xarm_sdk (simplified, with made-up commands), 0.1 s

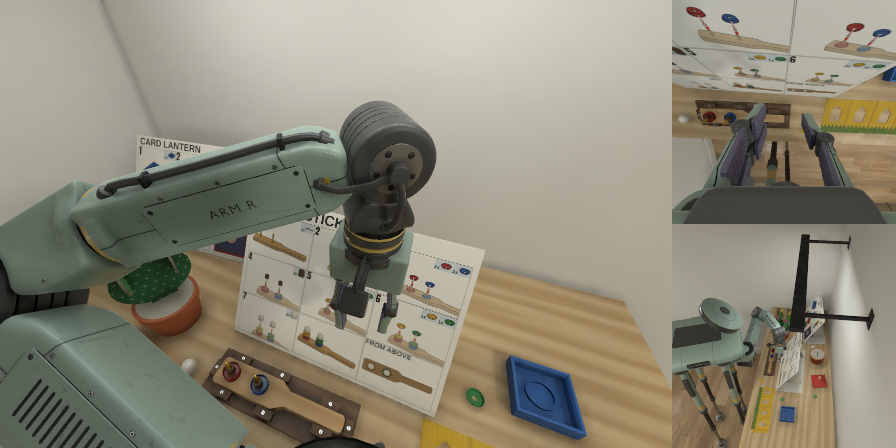R 459 -38 206, 0 0 -100, -32 -95 0, 46. Base. Camera 242 0 545, 78 0 -62, 0 -100 0
arm.set_servo_cartesian([459.1, -38.0, 206.4, -179.8, -0.1, -18.7])
arm.set_gripper_position(324)
base.move(0.0, 0.0, 0.0)

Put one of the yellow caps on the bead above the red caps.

arm.set_servo_cartesian([472.1, -33.7, 256.9, -179.8, -0.1, -18.0])
